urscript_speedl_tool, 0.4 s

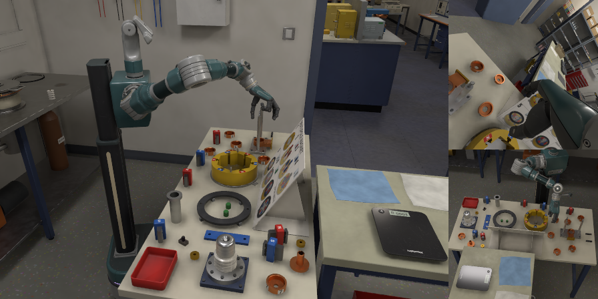R 170 564 1413, -2 98 -18, 100 1 -7, 77, tips 15 2 125, 24 93 126, 6 94 125, -10 40 66, -21 39 59. Base. Camera 1601, 0 46 89, 100 0 0

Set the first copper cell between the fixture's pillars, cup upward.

speedl(in_tool([0.065, 0.023, 0.200, 0.00, -0.01, -0.04]), a=5)
rq_move(42)
set_thumb([0.000, 0.000, 0.000])
set_index([0.000, 0.000, 0.000])
set_middle([0.000, 0.000, 0.000])
set_ring([0.000, 0.000, 0.000])
set_little([0.000, 0.000, 0.000])
set_base([0.000, 0.000, 0.000])
